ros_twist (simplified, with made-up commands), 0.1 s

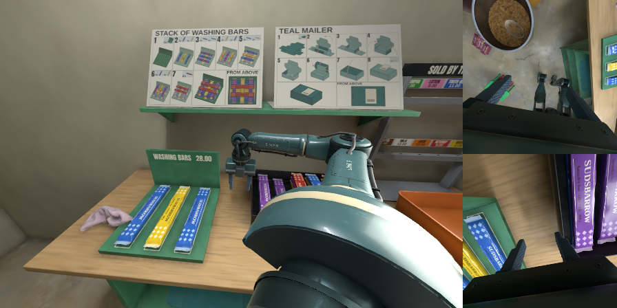R 346 -512 110, 2 0 -100, -88 -47 -1, 59. L 423 228 361, 0 0 -100, 0 -100 0, 110. Base. Head -55 26. Camera 82 -75 507, 52 -74 -44, -82 -57 0

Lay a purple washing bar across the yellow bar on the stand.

right_twist: {linear: {x: -0.129, y: -0.190, z: 0.031}, angular: {x: -0.02, y: 0.02, z: -0.04}}
right_gripper: {position: 0.059}
left_twist: {linear: {x: 0.000, y: 0.000, z: 0.000}, angular: {x: 0.00, y: 0.00, z: 0.00}}
left_gripper: {position: 0.110}
cmd_vel: {linear: {x: 0.000, y: 0.000}, angular: {z: 0.00}}
head: {pan: 0.00, tilt: 0.00}
